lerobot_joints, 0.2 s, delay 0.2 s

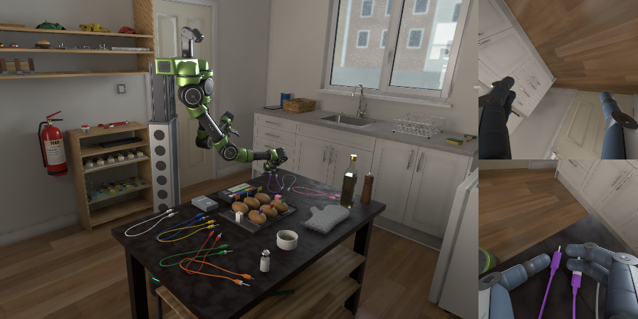R joints -21 27 60 39 -106 -10, 549 128 785, 11 75 -66, 92 17 35, 21, tips 0 -19 128, 12 18 130, -12 18 130. L joints 62 -1 117 -30 -104 -46, 251 656 871, 29 58 -76, -89 -12 -44, 126, tips 0 75 145, 12 -74 147, -12 -74 147. Torso joints 588. Base. Camera 357 -1880 1549, -1 95 -32, 100 2 2
{"right_j1.pos": -20.7, "right_j2.pos": 27.2, "right_j3.pos": 59.5, "right_j4.pos": 39.5, "right_j5.pos": -105.7, "right_j6.pos": -9.7, "right_grip.pos": 16, "right_thumb_x.pos": 0.0, "right_thumb_y.pos": -19.4, "right_thumb_z.pos": 128.0, "right_index_x.pos": 11.5, "right_index_y.pos": 18.5, "right_index_z.pos": 129.9, "right_middle_x.pos": -11.5, "right_middle_y.pos": 18.5, "right_middle_z.pos": 129.9, "left_j1.pos": 61.9, "left_j2.pos": -1.2, "left_j3.pos": 117.4, "left_j4.pos": -29.5, "left_j5.pos": -103.7, "left_j6.pos": -46.0, "left_grip.pos": 100, "left_thumb_x.pos": 0.0, "left_thumb_y.pos": 75.2, "left_thumb_z.pos": 145.4, "left_index_x.pos": 11.5, "left_index_y.pos": -74.1, "left_index_z.pos": 146.5, "left_middle_x.pos": -11.5, "left_middle_y.pos": -74.1, "left_middle_z.pos": 146.5, "t1.pos": 588.1, "forward.pos": 0.0, "left.pos": 0.0, "turn_left.pos": 0.0}

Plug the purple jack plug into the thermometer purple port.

{"right_j1.pos": -20.6, "right_j2.pos": 27.4, "right_j3.pos": 57.8, "right_j4.pos": 39.1, "right_j5.pos": -104.4, "right_j6.pos": -10.7, "right_grip.pos": 15, "right_thumb_x.pos": 0.0, "right_thumb_y.pos": -19.4, "right_thumb_z.pos": 129.3, "right_index_x.pos": 11.5, "right_index_y.pos": 18.4, "right_index_z.pos": 130.1, "right_middle_x.pos": -11.5, "right_middle_y.pos": 18.4, "right_middle_z.pos": 130.1, "left_j1.pos": 61.9, "left_j2.pos": -1.2, "left_j3.pos": 117.4, "left_j4.pos": -29.5, "left_j5.pos": -103.7, "left_j6.pos": -46.0, "left_grip.pos": 100, "left_thumb_x.pos": 0.0, "left_thumb_y.pos": 75.2, "left_thumb_z.pos": 145.4, "left_index_x.pos": 11.5, "left_index_y.pos": -74.1, "left_index_z.pos": 146.5, "left_middle_x.pos": -11.5, "left_middle_y.pos": -74.1, "left_middle_z.pos": 146.5, "t1.pos": 588.2, "forward.pos": -0.1, "left.pos": 0.1, "turn_left.pos": 0.0}
